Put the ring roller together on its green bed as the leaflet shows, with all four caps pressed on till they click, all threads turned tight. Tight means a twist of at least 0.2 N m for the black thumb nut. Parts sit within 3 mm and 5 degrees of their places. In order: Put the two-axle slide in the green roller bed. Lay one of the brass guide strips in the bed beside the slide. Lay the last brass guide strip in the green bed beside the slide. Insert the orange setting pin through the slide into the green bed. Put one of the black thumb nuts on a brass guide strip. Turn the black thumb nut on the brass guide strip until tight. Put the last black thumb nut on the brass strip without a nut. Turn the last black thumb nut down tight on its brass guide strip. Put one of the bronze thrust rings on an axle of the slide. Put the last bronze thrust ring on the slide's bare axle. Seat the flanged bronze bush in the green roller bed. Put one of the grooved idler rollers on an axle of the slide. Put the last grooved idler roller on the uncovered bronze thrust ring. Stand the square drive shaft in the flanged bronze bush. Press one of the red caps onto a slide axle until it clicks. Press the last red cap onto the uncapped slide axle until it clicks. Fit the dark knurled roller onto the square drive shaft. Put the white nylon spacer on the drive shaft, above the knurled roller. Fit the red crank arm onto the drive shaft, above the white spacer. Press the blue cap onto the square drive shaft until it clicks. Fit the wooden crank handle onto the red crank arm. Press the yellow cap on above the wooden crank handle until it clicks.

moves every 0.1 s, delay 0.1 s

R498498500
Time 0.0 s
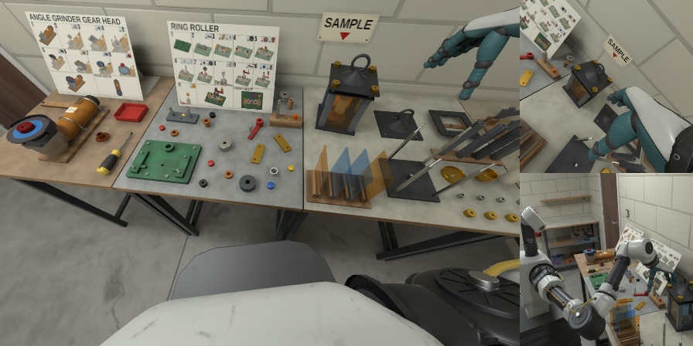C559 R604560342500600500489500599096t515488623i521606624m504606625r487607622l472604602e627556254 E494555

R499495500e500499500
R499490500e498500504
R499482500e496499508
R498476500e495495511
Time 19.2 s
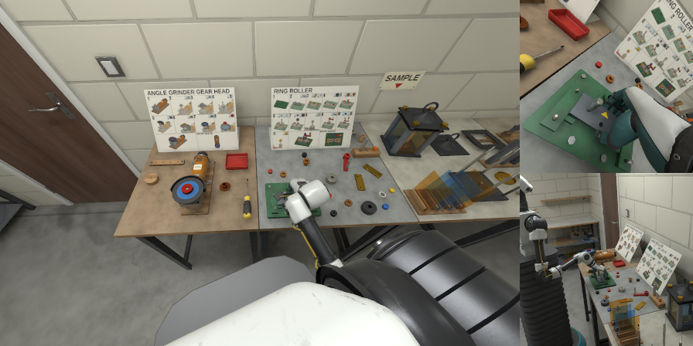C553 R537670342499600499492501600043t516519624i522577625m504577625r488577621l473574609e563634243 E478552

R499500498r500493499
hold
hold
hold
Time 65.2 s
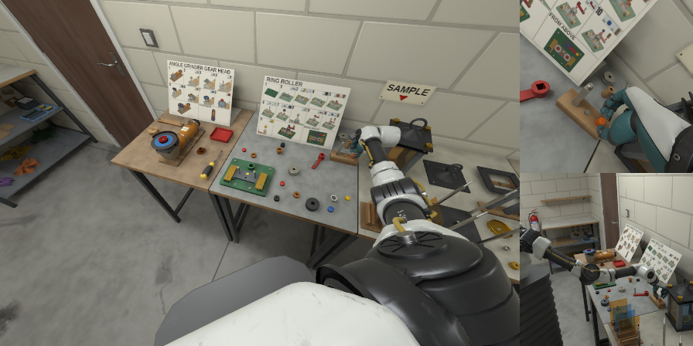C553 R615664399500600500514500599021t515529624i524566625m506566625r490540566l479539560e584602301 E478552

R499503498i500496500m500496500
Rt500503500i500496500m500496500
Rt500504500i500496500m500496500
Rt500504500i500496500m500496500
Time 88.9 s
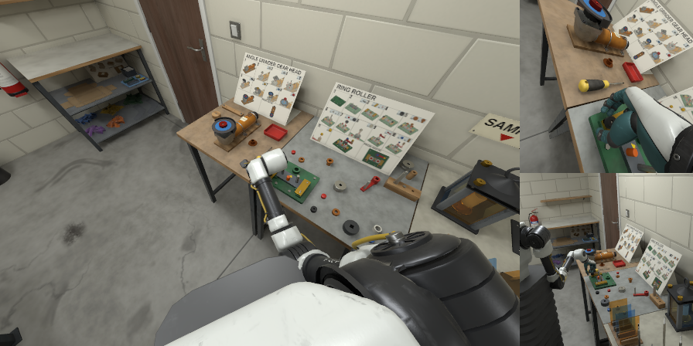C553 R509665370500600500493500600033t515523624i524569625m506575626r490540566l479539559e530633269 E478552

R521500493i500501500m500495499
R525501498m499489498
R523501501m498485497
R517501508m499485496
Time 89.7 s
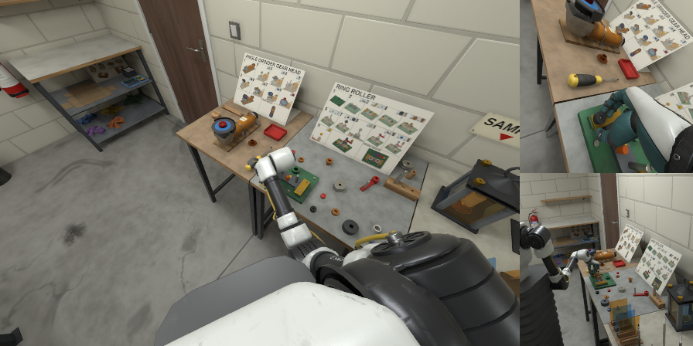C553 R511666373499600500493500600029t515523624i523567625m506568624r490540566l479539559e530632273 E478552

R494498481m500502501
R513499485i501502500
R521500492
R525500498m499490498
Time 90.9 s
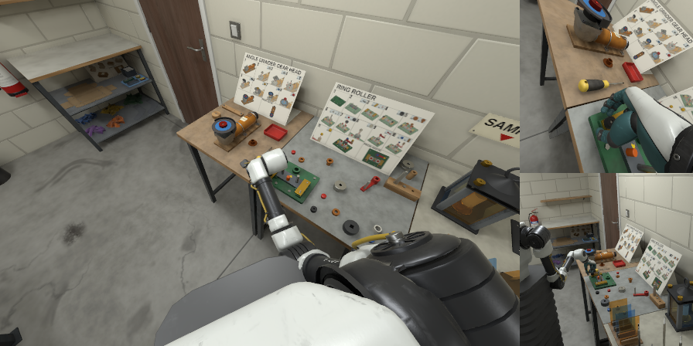C553 R509665370500600500493500600033t515523624i524569625m506574626r490540566l479539559e530633269 E478552

R521500492
R524500498m499490498
R522501501m498485497
R517501508i497493499m499485496
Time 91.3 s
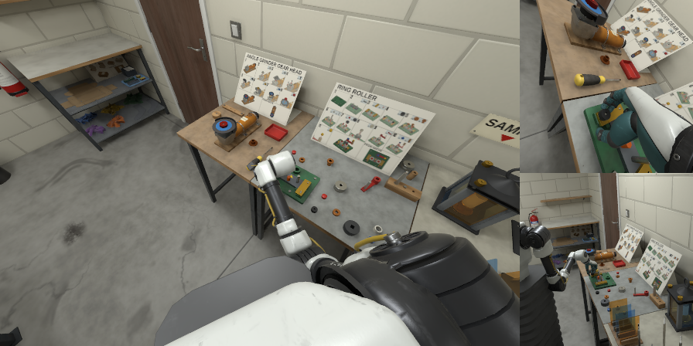C553 R516665369499600501492499600037t515523624i526579626m506572626r490540566l479539559e537634269 E478552

R505500513i496489499
R481499510i497489499m500501501
R464498500i500497500m500504502
R473498487i501501500
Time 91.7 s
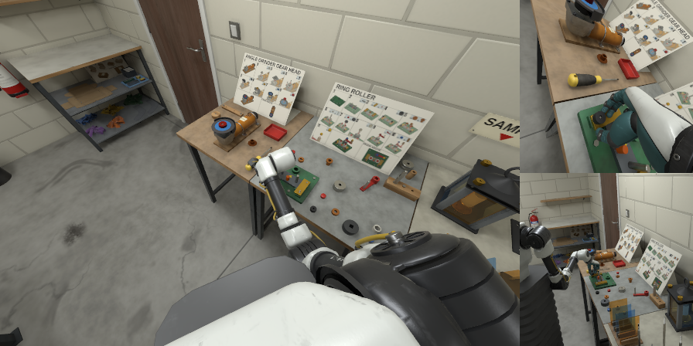C553 R511666373499600500493500600029t515523624i523567625m506568625r490540566l479539559e530632273 E478552

R494498482i501503500m500502500
R513499485
R521500492
R525500498m499490498
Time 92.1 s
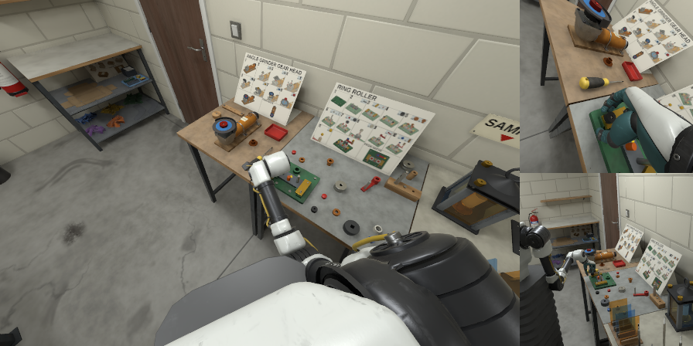C553 R513665369499600501492499600038t515523624i524570625m508582627r490540566l479539559e533634268 E478552

R522501501m498485497
R517501508i498493499m499484496
R509500514i497489499m500493498
R503498512i498489499m500501501
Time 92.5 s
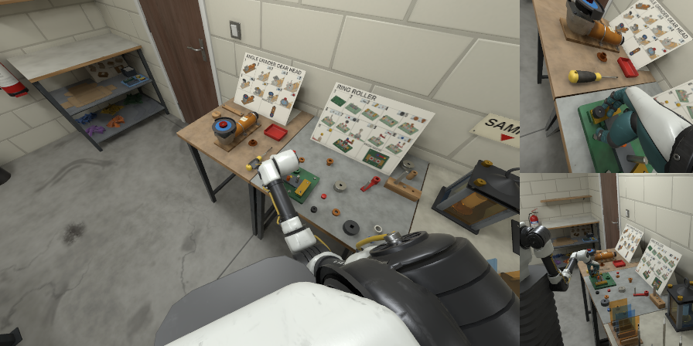C553 R518665372499600500492500600030t515523624i524571625m506565623r490540566l479539559e538633272 E478552

Ri499497500m500505502
Ri500501500
R499499499i501503500
hold
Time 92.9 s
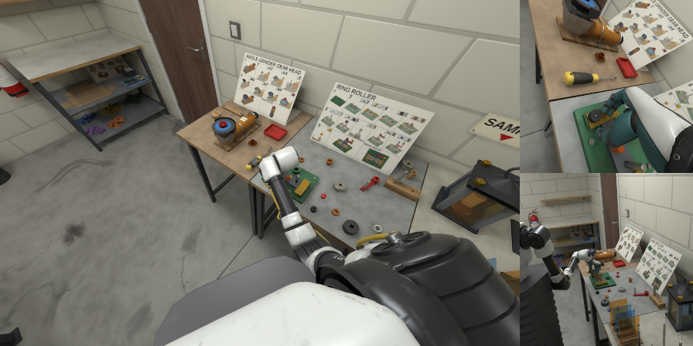C553 R518665374500600500493500600031t515523624i524569625m506570625r490540566l479539559e538633274 E478552

hold
hold
R499499499
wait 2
R496499499
R480499497
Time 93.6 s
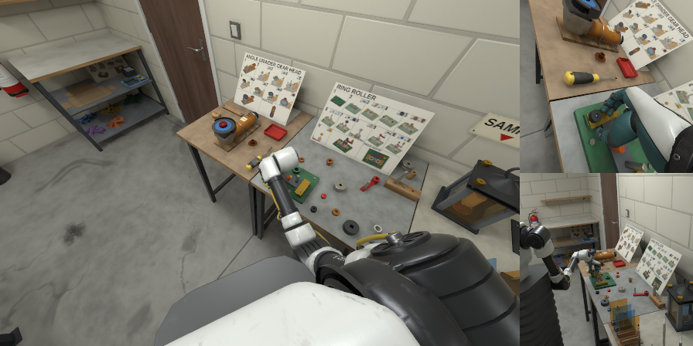C553 R517666374500600500493500600031t515523624i524570625m506570625r490540566l479539559e537633273 E478552

R465498495
R472498487
R492498481
R511499484
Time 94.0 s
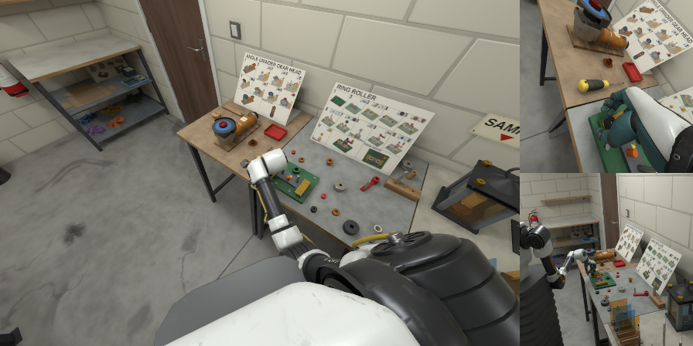C553 R509665370500600500493500600034t515523624i524570625m506574626r490540566l479539559e529633269 E478552

R520499492
R524500498m499490497
R523501500m498485496
R518501507i497494500m499484496
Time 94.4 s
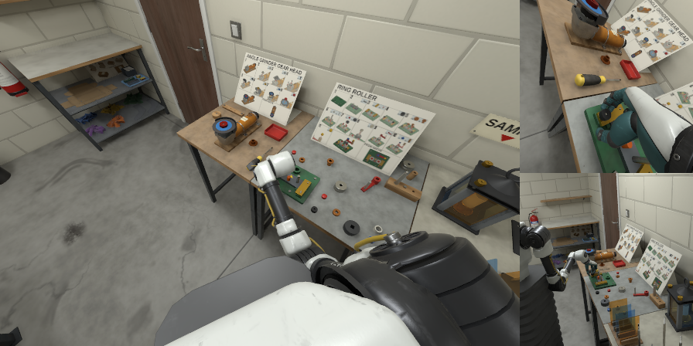C553 R517665370499600501492499600036t515523624i526579626m506570624r490540566l479539559e536634269 E478552

R507500513i496489499
R483499511i497489499m500501501
R465498501i500497499m501504501
R470498488i501501500m501504501
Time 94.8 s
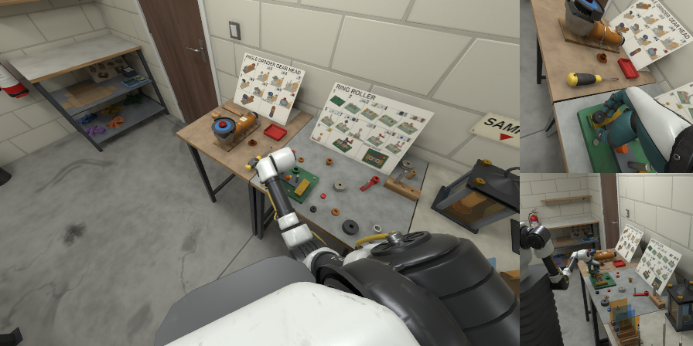C553 R511666373499600500493500600029t515523624i523567625m506568624r490540566l479539559e530632273 E478552

R492498482m500502501
R511499485i500502500
R521500492i500501500
R525500497m498491498
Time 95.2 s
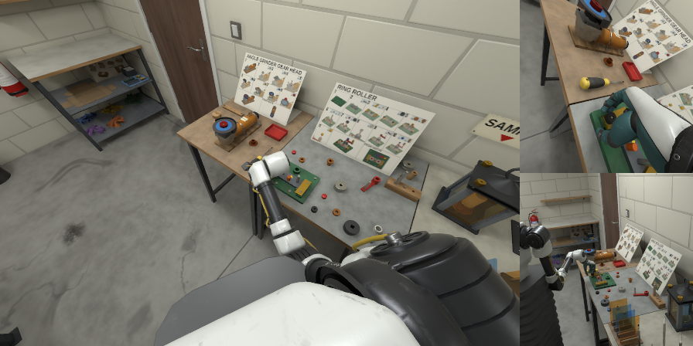C553 R512665369499600501492499600037t515523624i523570625m508581628r490540566l479539559e533634268 E478552

R523501500m498486497
R518501507m499485496
R507500513i497489499
R483499511i498489499m500501500
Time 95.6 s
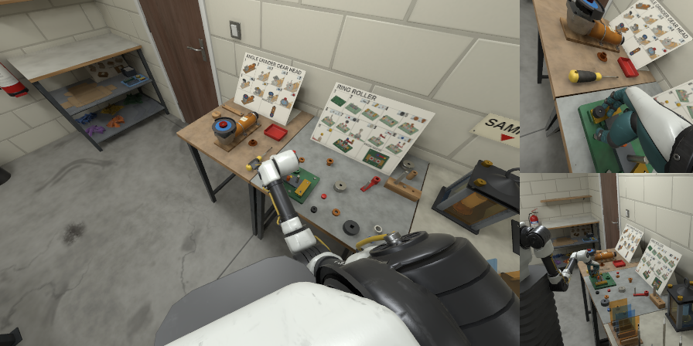C553 R518666372499600500492500600030t515523624i524572625m506566624r490540566l479539559e537633272 E478552

R465498502i500496499m500504501
R471498489i500501500
R492498481m500502501
R511499484i500502501
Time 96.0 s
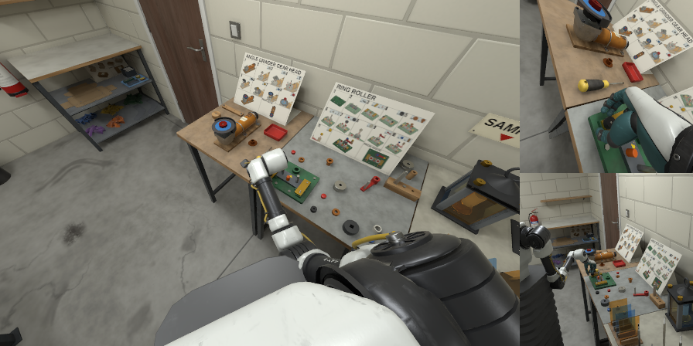C553 R509665370500600500493500600033t515523624i523569625m506574626r490540566l479539559e530633269 E478552

R520500491
R524501497m499490498
R523501500m499485497
R518501507i498494499m499484496
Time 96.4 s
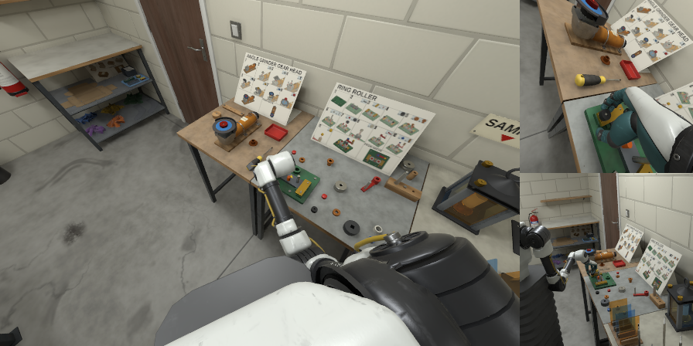C553 R516665369499600501492499600038t515523624i526579627m506573626r490540566l479539559e537634268 E478552

R507501513i497489498
R483499511i498489498m500501500
R465498502i500496499m500504501
R471498489i501501500
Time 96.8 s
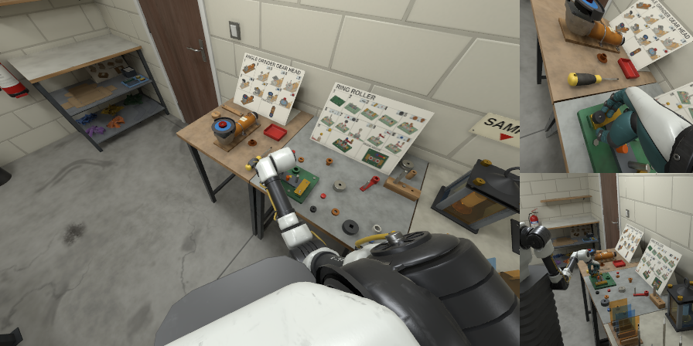C553 R511666373499600500493500600029t515523624i523567625m506568624r490540566l479539559e530632273 E478552

R492498481m500502501
R511499484i500502501
R520500491
R524501497m499490498
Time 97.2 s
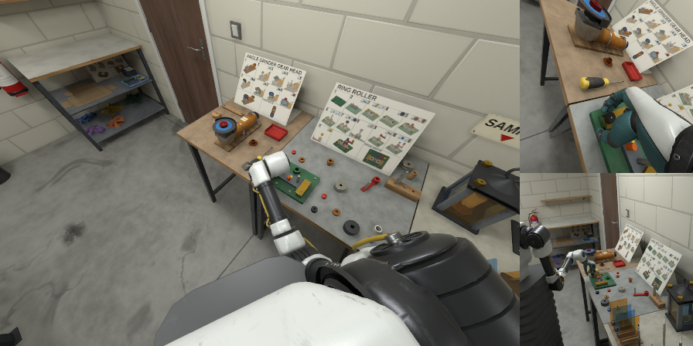C553 R513665369499600501492499600039t515523624i525572626m508582627r490540566l479539559e533634268 E478552

R523501500m498485497
R518501507i498494499m499484496
R507500513i497489498
R483499511i498489498m500501500
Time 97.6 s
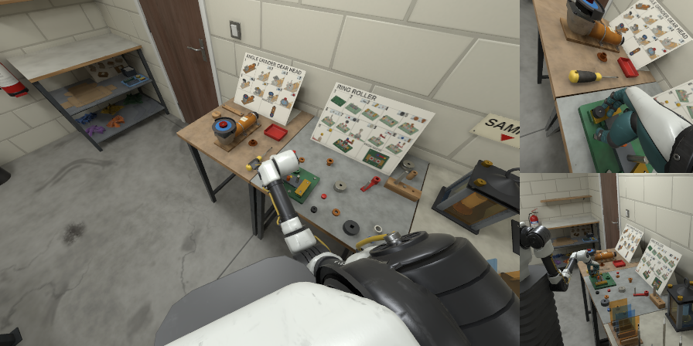C553 R518666372499600500492500600030t515523624i524572625m506565624r490540566l479539559e537633272 E478552

R465498502m500504501
R471498489i500501500
R492498481i501503501m500502501
R512499484
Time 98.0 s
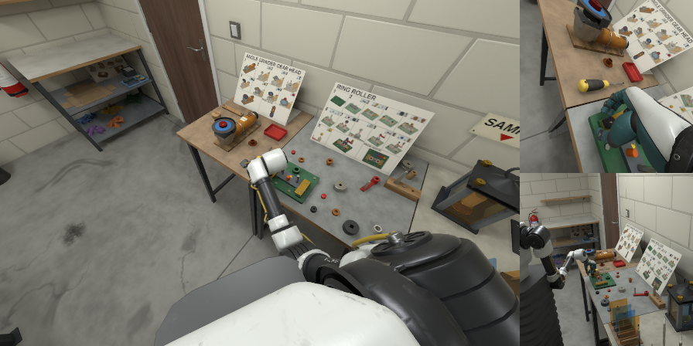C553 R509665370500600500493500600033t515523624i523569625m506574626r490540566l479539559e529633269 E478552

R520500492
R524501497m499490498
R523501500m498485497
R518501507i497495499m499484496
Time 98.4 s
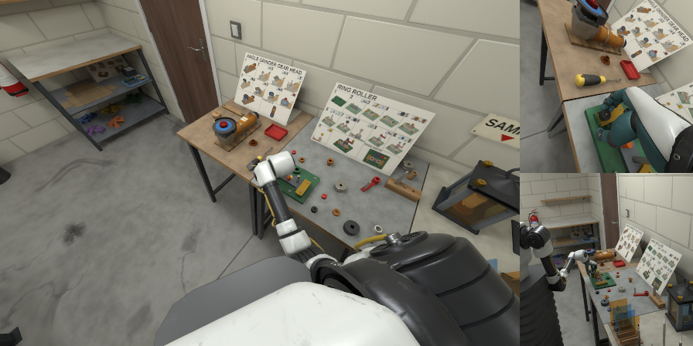C553 R516665369499600501492499600038t515523624i527579626m506574626r490540566l479539559e536634268 E478552

R508501514i496489498m500489497
R483499511i497489498m500501500
R465498501i499496500m500505502
R471498488i501501501
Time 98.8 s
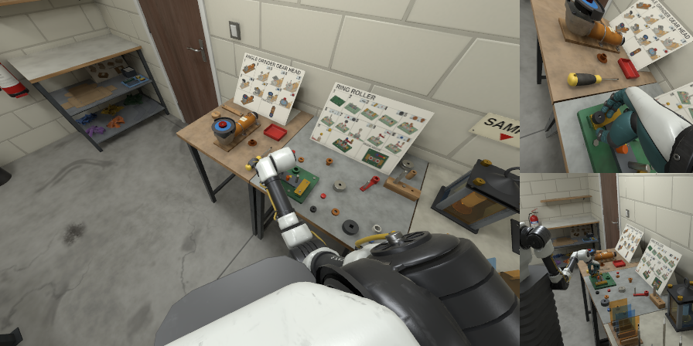C553 R511666373499600500493500600029t515523624i523567625m506568625r490540566l479539559e530632273 E478552

R492498481
R511499485i501502500
R520500492
R524500497m499490497
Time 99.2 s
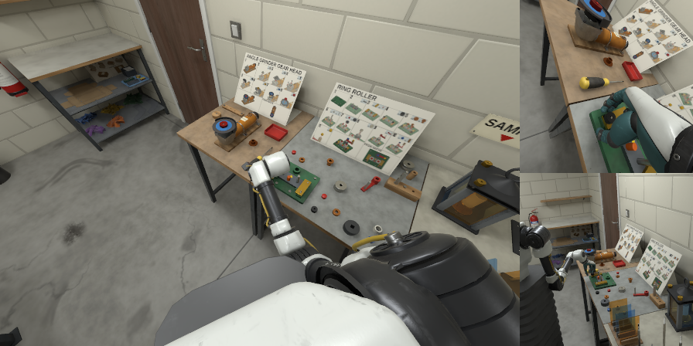C553 R512665369499600501492499600037t515523624i524570625m508581628r490540566l479539559e533634268 E478552

R524500500m498485496
R520500508m499483496
R514500515i496494499m499484496
R497500511i496490499m500497499
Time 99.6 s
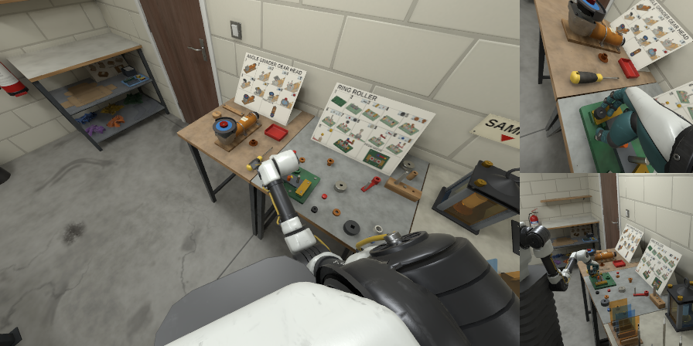C553 R518666372500600500492500600030t515523624i525572625m506565624r490540566l479539559e538633272 E478552

R484499504m500504501
R483499499i499500500m500506502
Ri501502500
Rm500502501
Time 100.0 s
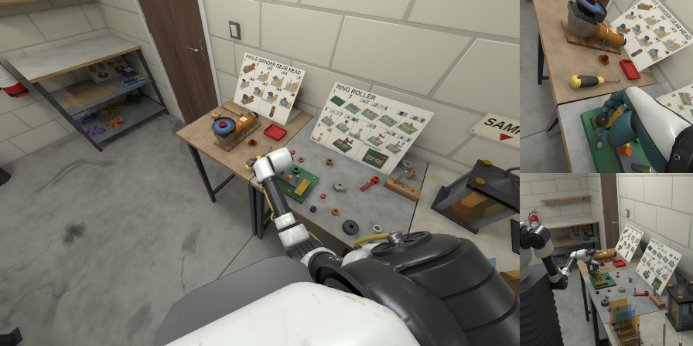C553 R513666373500600500493500600031t515523624i523570625m506570625r490540566l479539559e533633273 E478552

hold
hold
hold
Rt500505500i500496500m500495500
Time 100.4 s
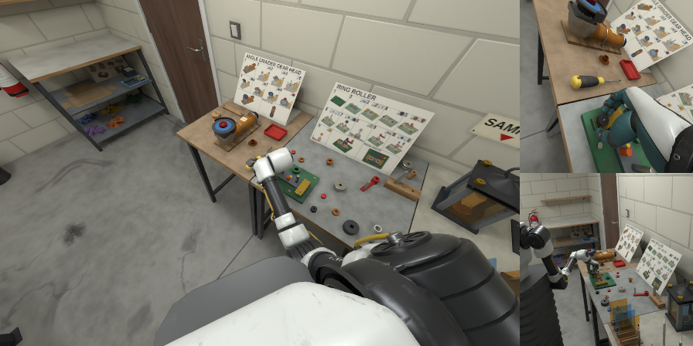C553 R514666373500600500493500600032t515523624i524570625m506570625r490540566l479539559e533633273 E478552

hold
Ri500496500m500495500
Rt500504500i500496500m500495500
Ri500496500m500495500
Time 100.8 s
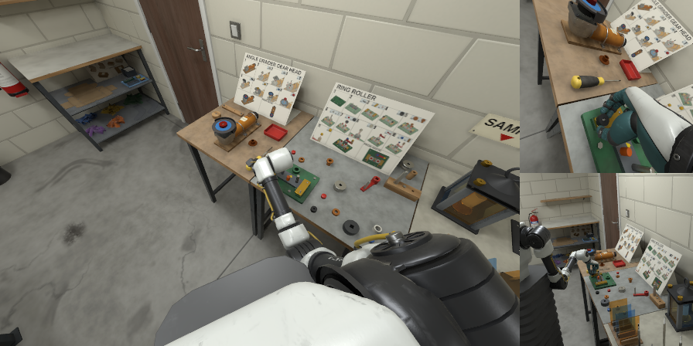C553 R514666373500600500493500600021t515528625i524564626m506563626r490540566l479539559e533633273 E478552

Rt500499500i500496500m500499500
Rt500504499i499498500m500497499
Rt501514496i499495498m500493497r500501498l500501498
Rt502522493i498492497m500490495r500500497l501500497
Rt501517495i499493497m500492496r500500497l501501497
R499498499500502500500i499492498m500491497r500500497l501501498
R499498499500512499500t501517495r500500497l500500498
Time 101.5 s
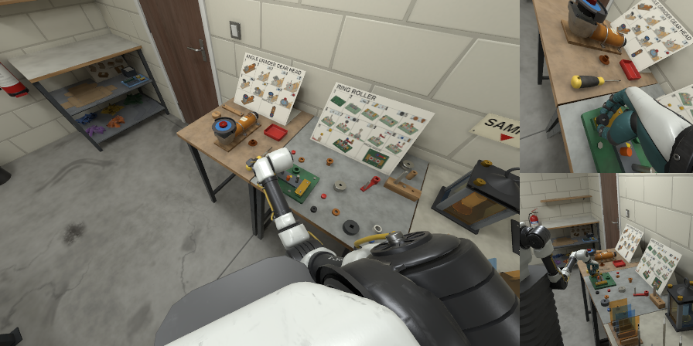C553 R514666373500600500493500600018t515530624i524563625m506562625r490540563l479540556e533633273 E478552

R499498499500523499500r500500497l500500498
R499499499500529500500t502518495m499490496r500500497l500500498
R500499499501530500500t505520493i498491497m499489495r500501497l500501498
R501499499500530499500t507523492i498491497m499487494l500501498
